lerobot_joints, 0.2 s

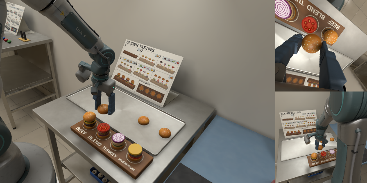R joints 40 13 125 9 43 -25, 358 -239 134, 4 10 -99, 35 93 11, 54. Torso joints 205. Base. Camera -321 -434 648, 85 4 -52, 8 -99 6
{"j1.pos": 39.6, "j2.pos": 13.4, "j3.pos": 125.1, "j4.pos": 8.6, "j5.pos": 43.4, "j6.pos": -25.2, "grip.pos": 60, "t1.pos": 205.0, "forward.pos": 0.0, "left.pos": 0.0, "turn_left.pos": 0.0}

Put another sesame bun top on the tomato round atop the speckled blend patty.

{"j1.pos": 43.3, "j2.pos": 12.9, "j3.pos": 130.0, "j4.pos": 8.1, "j5.pos": 39.9, "j6.pos": -28.8, "grip.pos": 53, "t1.pos": 205.0, "forward.pos": 0.2, "left.pos": 0.2, "turn_left.pos": 0.0}
